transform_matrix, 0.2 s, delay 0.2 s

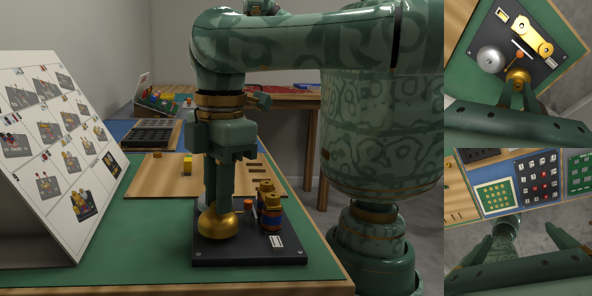R 331 -245 302, 0 0 -100, 0 -100 0, 110. L 465 436 61, 1 0 -100, -46 89 0, 21. Base. Camera 488 893 266, -6 -96 -27, -100 6 1
right matrix: 1.000 0.000 -0.001 0.331 0.000 -1.000 0.000 -0.245 -0.001 0.000 -1.000 0.302; gripper: 0.110
left matrix: -0.890 -0.455 0.005 0.465 -0.455 0.890 -0.001 0.436 -0.004 -0.003 -1.000 0.061; gripper: 0.021
base: 0.000 0.000 0.000

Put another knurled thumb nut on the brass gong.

right matrix: 1.000 0.000 -0.001 0.332 0.000 -1.000 0.000 -0.245 -0.001 0.000 -1.000 0.302
left matrix: -0.890 -0.455 0.005 0.465 -0.455 0.890 0.000 0.436 -0.005 -0.003 -1.000 0.061; gripper: 0.036
